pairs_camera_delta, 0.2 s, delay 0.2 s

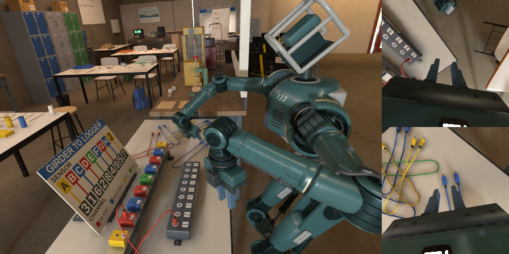R 35 61 1312, 43 47 77, 79 21 -57, 29. L 97 195 624, 14 87 47, 54 33 -77, 29. Base. Camera 672, -6 -90 -42

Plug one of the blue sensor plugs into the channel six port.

R: position x=+19 y=+10 z=+33 rotation rx=+0.0 ry=-0.4 rz=-0.2 | L: position x=+0 y=+0 z=+0 | base forward=+0 left=+0 turn_left=+0.0
